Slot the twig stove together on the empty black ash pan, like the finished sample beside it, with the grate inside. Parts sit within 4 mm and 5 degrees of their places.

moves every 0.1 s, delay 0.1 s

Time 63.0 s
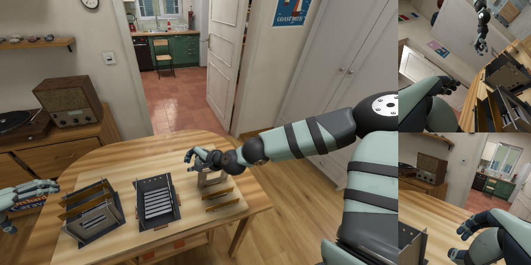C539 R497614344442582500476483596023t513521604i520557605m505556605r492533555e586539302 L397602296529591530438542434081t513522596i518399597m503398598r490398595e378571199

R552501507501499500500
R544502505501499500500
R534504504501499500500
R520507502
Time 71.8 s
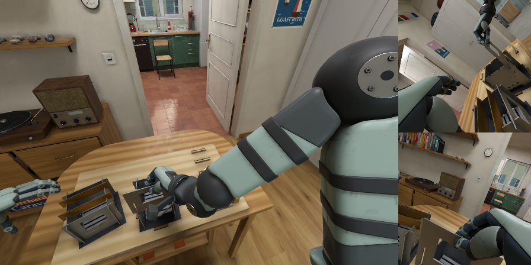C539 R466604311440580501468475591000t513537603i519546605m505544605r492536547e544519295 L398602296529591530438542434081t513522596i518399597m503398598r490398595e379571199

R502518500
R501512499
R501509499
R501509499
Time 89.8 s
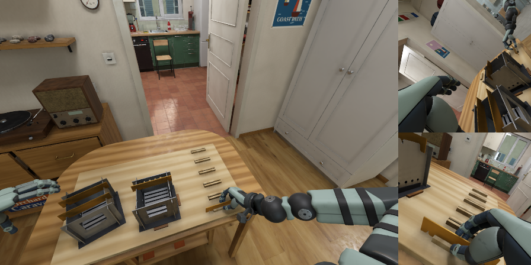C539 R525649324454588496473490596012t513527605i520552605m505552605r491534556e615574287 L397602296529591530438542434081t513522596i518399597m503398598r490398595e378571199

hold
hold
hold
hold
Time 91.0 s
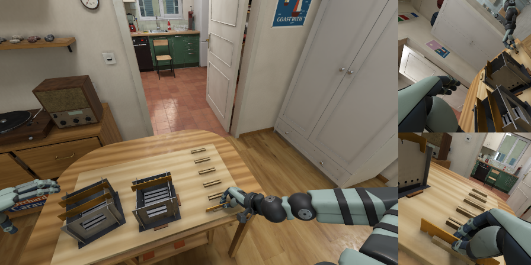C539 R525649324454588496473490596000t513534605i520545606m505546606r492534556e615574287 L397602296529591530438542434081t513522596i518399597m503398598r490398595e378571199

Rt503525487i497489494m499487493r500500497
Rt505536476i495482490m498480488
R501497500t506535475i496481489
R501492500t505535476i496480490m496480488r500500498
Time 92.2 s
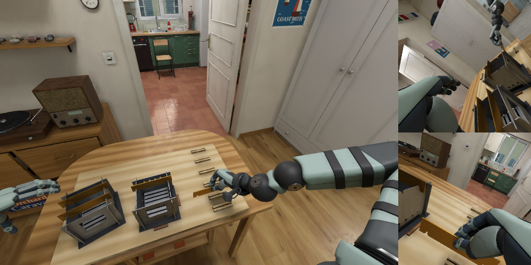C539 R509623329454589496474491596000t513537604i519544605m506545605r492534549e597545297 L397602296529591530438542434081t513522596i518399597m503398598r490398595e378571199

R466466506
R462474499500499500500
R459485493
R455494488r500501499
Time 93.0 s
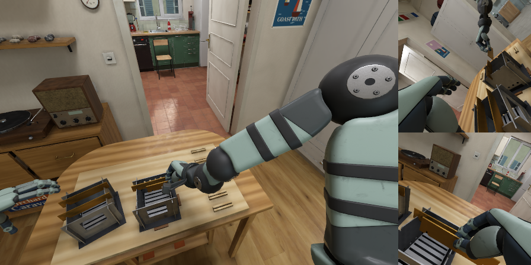C539 R472612322454588495472491595000t513537604i519545605m506544605r492536546e549522299 L398602296529591530438542434081t513522596i518399597m503398598r490398595e379571199

R473501489
R484504494
R494505498
R500503499500499500500
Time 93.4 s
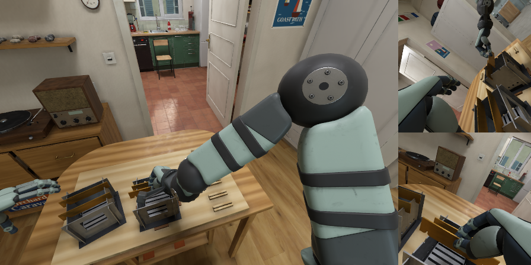C539 R464614319453588495472491595000t513537604i519545605m506544605r492536546e539522298 L398602296529591530438542434081t513522596i518399597m503398598r490398595e379571199

hold
hold
hold
R501504499503500500500
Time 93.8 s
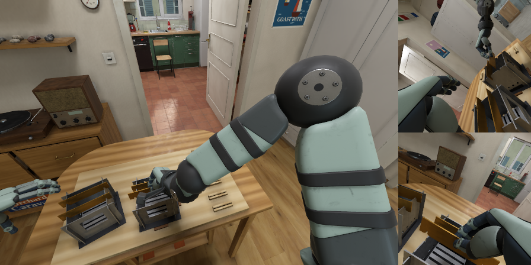C539 R463614319454588494471491595000t513537604i519545605m506544605r492536546e539522298 L398602296529591530438542434081t513522596i518399597m503398598r490398595e379571199

R501509499504501500500
R502510499503501500500
R502509499
R502509499
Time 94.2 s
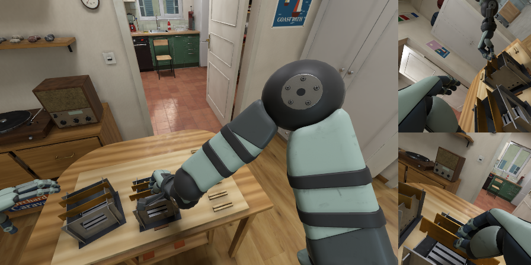C539 R464618319454589498472487595000t513537604i519545605m506544605r492536546e534524298 L398602296529591530438542434081t513522596i518399597m503398598r490398595e379571199

R502508499
R502507499
R501505499
R501503499t506535477m498480487
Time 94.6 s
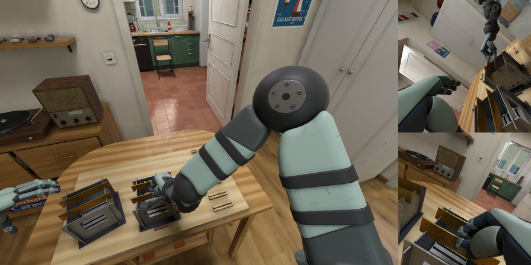C539 R464622319454589498472487595000t513537604i519545605m506545605r492536546e532526300 L398602296529591530438542434081t513522596i518399597m503398598r490398595e379571199

hold
hold
hold
Rt502519491i498490496m499489494
R501500499t501500500i500499500m500499500
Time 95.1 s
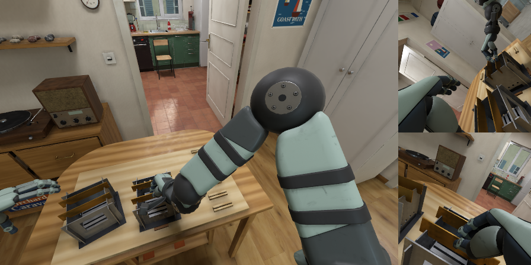C539 R464622319454589498472487595000t513536604i519545605m505544605r492536546e532526300 L398602296529591530438542434081t513522596i518399597m503398598r490398595e379571199

Rt500499500i500501500m501500500e501503504
Rm503501500
Rt500500499i500501499m501501499
Rm501501499
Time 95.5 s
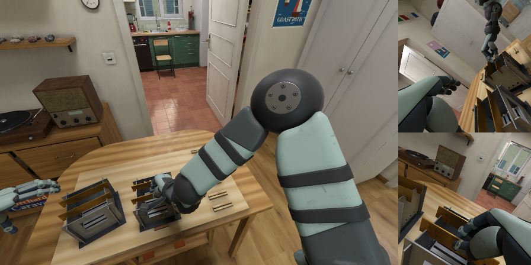C539 R464622319454589498472487595000t513534604i519546605m505546606r492536546e532527301 L398602296529591530438542434081t513522596i518399597m503398598r490398595e379571199

Rt500496500i500505500m500505500
Rt500490500i500510500m500509500r500499504
Rt500488500i500511500m500509500
Rt500491500i501506500r500499504
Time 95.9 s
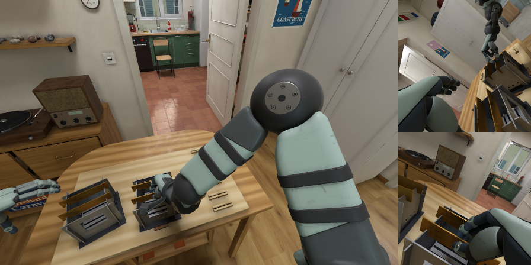C539 R463622319454589498472487595012t513528604i519553605m505552605r492535548e532527301 L398602296529591530438542434081t513522596i518399597m503398598r490398595e379571199

Rt500498500i501500500m500501500r500499505
R502495500t500498500i500501500m500502500
R502489500t500495500i500505500m500505500r500499504
R503480500t500491500i500509500m500509500
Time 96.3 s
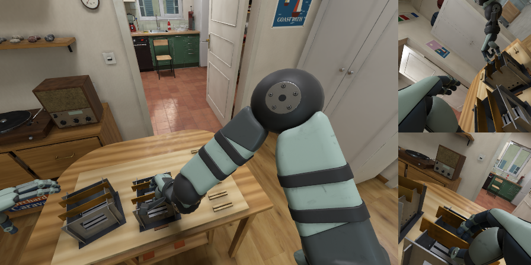C539 R464621319454589498472487595021t513523604i520557605m505556605r492534554e534526300 L398602296529591530438542434081t513522596i518399597m503398598r490398595e379571199

R506473501t500489500i500511500m500511500
R514474506t500488500i500511500m500512500
R524481512t500488500i500511500m500512500
R534487519i500508500
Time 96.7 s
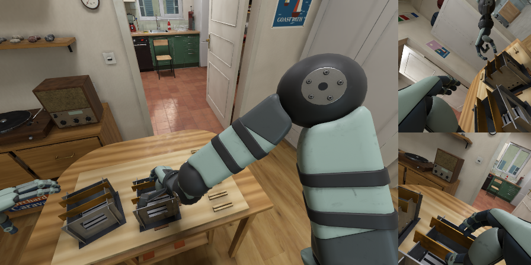C539 R467611321454589498472487595046t512510604i520569605m505569605r492534555e546521298 L398602296529591530438542434081t513522596i518399597m503398598r490398595e379571199

R541490524
R545491525
R545491524
R544490524
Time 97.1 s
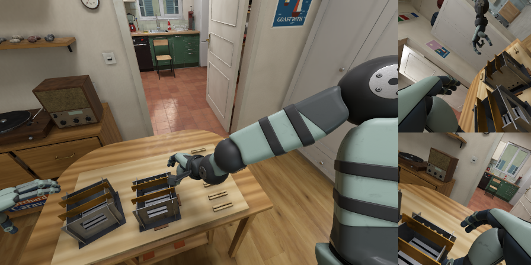C539 R484607331454589498472487595059t512504604i520575605m505575605r492534555e571525298 L398602296529591530438542434081t513522596i518399597m503398598r490398595e378571199

R543490524e553521491
R540491522
R535493519
R525495514
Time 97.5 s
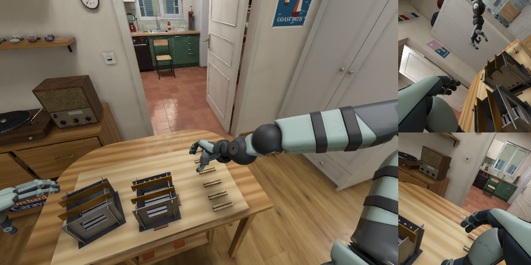C539 R501603342453589498472487595059t512504604i520575605m505576605r492534555e590533294 L397602296529591530438542434081t513522596i518399597m503398598r490398595e378571199

R516497508
R507498503
hold
hold
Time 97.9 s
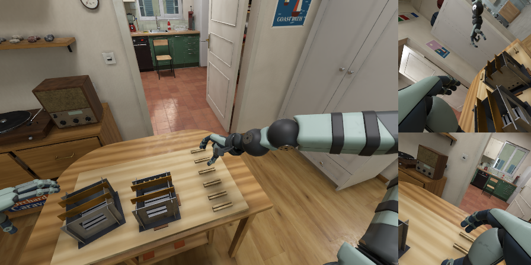C539 R507602345454589498472487595059t512504604i520575605m505576605r492534555e594535292 L397602296529591530438542434081t513522596i518399597m503398598r490398595e378571199

hold
hold
hold
hold
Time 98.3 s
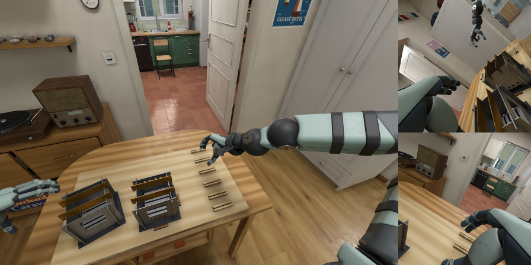C539 R507602345454589498472487595059t512504604i520575605m505576605r492534555e594534292 L397602296529591530438542434081t513522596i518399597m503398598r490398595e378571199

hold
hold
hold
hold
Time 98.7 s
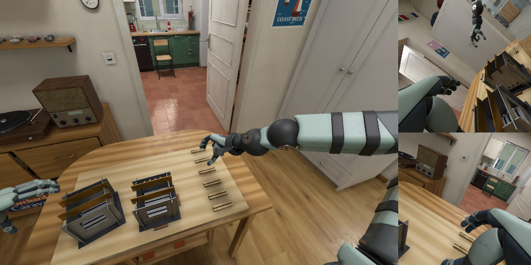C539 R507602345454589498472487595059t512504604i520575605m505576605r492534555e594534292 L397602296529591530438542434081t513522596i518399597m503398598r490398595e378571199

done
